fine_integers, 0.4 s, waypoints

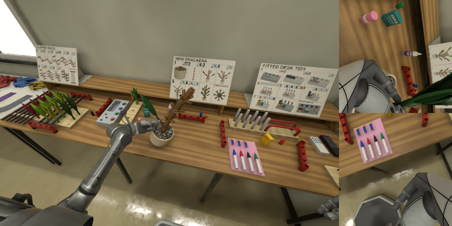R 296 -392 269, -35 75 -55, 47 -37 -80, 14, tips 15 29 134, 16 72 136, 7 47 80, -11 44 71. L 600 187 181, 44 -89 5, -56 -23 80, 1, tips 16 -36 134, 18 -58 135, 7 -49 68, -11 -47 60. Base. Camera 132 17 714, 71 16 -68, 22 -98 0
29610,-39170,26934,-20253,-7499,978,1394,1510,2937,13390,1647,7210,13551,669,4692,8021,-1069,4375,7119,60025,18673,18105,15767,-1451,8771,116,1612,-3599,13447,1788,-5810,13468,715,-4861,6768,-1075,-4679,6010,0,0,0

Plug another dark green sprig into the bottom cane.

29661,-39131,26938,-20254,-7496,987,1424,1554,2927,13396,1697,7255,13549,657,4704,8045,-1072,4374,7128,60164,22320,15891,14344,-573,8550,0,2123,-5052,13023,1788,-5410,13368,711,-4865,6764,-1076,-4700,6044,2,-17,-5
